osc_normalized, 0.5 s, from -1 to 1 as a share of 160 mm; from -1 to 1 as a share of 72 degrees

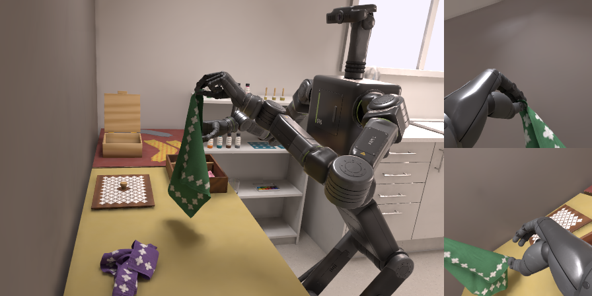R 471 -166 252, 45 85 -26, 88 -47 0, 30, tips 15 24 124, 24 70 125, 6 70 126, -10 40 66, -22 39 60. L 534 43 451, 88 -41 -24, -22 10 -97, 0, tips 14 -40 125, 23 -48 125, 5 -48 125, -10 -43 56, -22 -42 51. Base. Camera 747 1091 587, -26 -92 -28, -97 25 7

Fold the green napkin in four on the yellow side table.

[0.125, 0.124, -0.092, 0.001, 0.000, 0.075, 0.34, 0.000, 0.000, 0.000, 0.000, 0.006, 0.000, 0.000, 0.000, 0.000, 0.000, 0.000, 0.000, 0.000, 0.000, 0.000, 0.005, 0.005, 0.062, 0.004, -0.004, -0.209, 1.00, 0.000, 0.000, 0.000, 0.000, 0.000, 0.000, 0.000, 0.000, 0.000, 0.000, 0.000, 0.000, 0.000, 0.000, 0.000, 0.000, 0.000, 0.000]
